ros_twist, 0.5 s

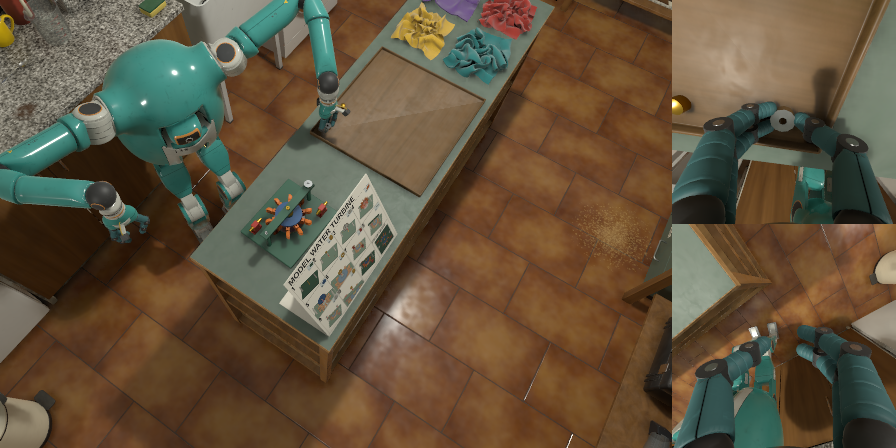R 387 -312 175, 1 0 -100, -18 -98 0, 28, tips 0 -23 145, 12 22 147, -12 22 147. L 317 457 23, 0 0 -100, 46 -89 0, 19, tips 0 19 145, 12 -16 147, -12 -18 147. Base. Camera 1199 -202 1520, -33 27 -91, 59 80 2

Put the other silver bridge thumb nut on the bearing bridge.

right_twist: {linear: {x: 0.000, y: 0.000, z: 0.000}, angular: {x: 0.00, y: 0.00, z: 0.00}}
right_gripper: {position: 0.029}
right_thumb: {thumb_x: 0.000, thumb_y: 0.000, thumb_z: 0.000}
right_index: {index_x: 0.000, index_y: 0.000, index_z: 0.000}
right_middle: {middle_x: 0.000, middle_y: 0.000, middle_z: 0.000}
left_twist: {linear: {x: 0.004, y: -0.010, z: 0.044}, angular: {x: 0.02, y: 0.00, z: 0.07}}
left_gripper: {position: 0.003}
left_thumb: {thumb_x: 0.000, thumb_y: -0.004, thumb_z: -0.001}
left_index: {index_x: 0.000, index_y: 0.007, index_z: -0.003}
left_middle: {middle_x: 0.000, middle_y: 0.006, middle_z: -0.002}
cmd_vel: {linear: {x: 0.000, y: 0.000}, angular: {z: 0.000}}
